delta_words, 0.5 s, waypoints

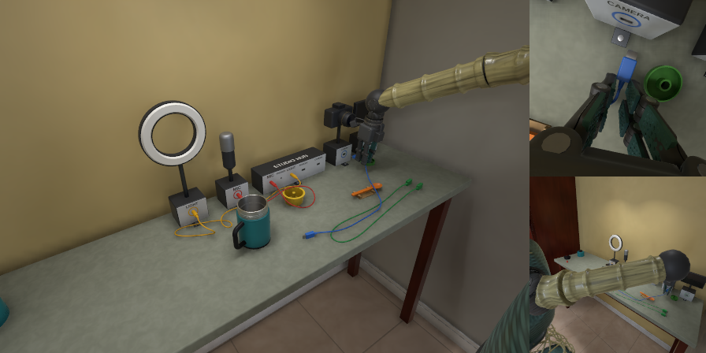R 366 567 1082, -8 99 9, 82 1 57, 16. Base. Camera 624, -2 51 86, 100 4 0

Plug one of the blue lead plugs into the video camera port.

R left 16 down 1 away 4 tipaway 1 ccw 1 tipleft 1 close 16 B500500500
